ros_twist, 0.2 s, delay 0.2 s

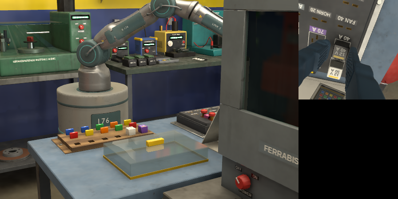R 555 458 81, 0 -1 -100, 1 100 -1, 33. Base. Camera 1811 -702 499, -85 48 -24, 49 87 0

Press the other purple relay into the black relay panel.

twist: {linear: {x: -0.018, y: -0.253, z: 0.029}, angular: {x: 0.00, y: 0.00, z: 0.00}}
gripper: {position: 0.033}
cmd_vel: {linear: {x: 0.000, y: 0.000}, angular: {z: 0.00}}
